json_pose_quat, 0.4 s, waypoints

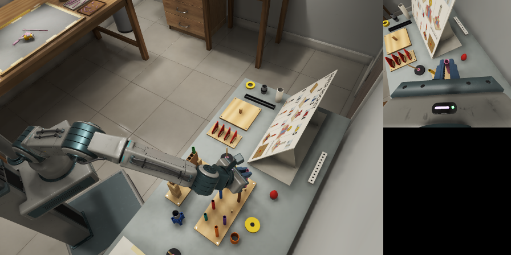R 635 -529 946, 73 -2 -69, -2 -100 0, 11. Base. Camera 336 -794 1785, 25 52 -81, 82 -56 -11
{"arm": {"position": [0.635, -0.529, 0.946], "rotation": [0.005, 0.918, -0.009, 0.396], "gripper": 0.011}, "base": [0.000, 0.000, 0.000]}

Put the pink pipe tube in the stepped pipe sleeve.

{"arm": {"position": [0.550, -0.434, 1.034], "rotation": [-0.100, 0.893, 0.087, 0.429], "gripper": 0.007}}
